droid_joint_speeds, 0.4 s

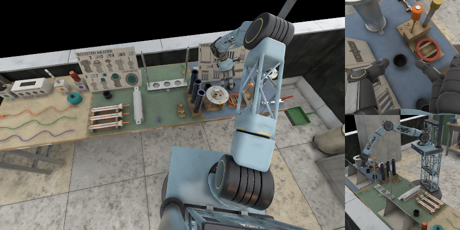R joints 9 64 17 74 125 -72 51, 820 -147 865, -19 -59 -79, -95 30 0, 67, tips 0 -46 176, 30 123 158, 0 44 178, -30 123 158. Torso joints 554. Camera 4 211 1687, 47 6 -88, 12 -99 0

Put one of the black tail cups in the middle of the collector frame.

[0.02, 0.15, -0.04, -0.07, -0.06, 0.11, 0.05, 0.56, 0.000, 0.000, 0.000, 0.000, 0.000, 0.000, 0.000, 0.000, 0.000, 0.000, 0.000, 0.000, 0.000]
